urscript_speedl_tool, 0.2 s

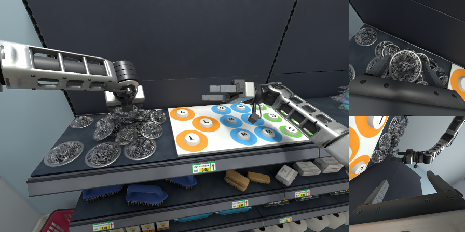R 114 198 438, -100 0 1, -1 -61 -79, 103. L -182 269 471, -29 75 59, 92 5 38, 87. Base. Head -10 33. Camera 1372, 0 54 84, 100 0 0

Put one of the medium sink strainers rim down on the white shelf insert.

speedl(in_tool([0.003, 0.005, 0.050, 0.00, 0.00, 0.15]), a=5) # right
rq_move(16) # right
speedl(in_tool([0.010, 0.054, -0.080, -0.61, -0.29, -0.70]), a=5) # left
rq_move(73) # left
set_base([0.000, 0.000, 0.00])
set_head([0.00, 0.00])
